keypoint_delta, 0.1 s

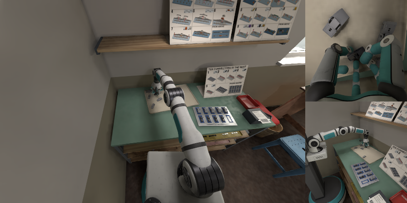R 42 771 767, 0 100 -1, -46 1 89, 33, tips 0 -25 147, 25 -8 108, 14 20 147, -14 20 147, -25 -9 108. Base. Camera 794, 0 77 64, 100 0 0

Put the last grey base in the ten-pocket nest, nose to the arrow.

R500500500493500515507500486t500510500i500500500m495493500r505493500l500500501 B500500500
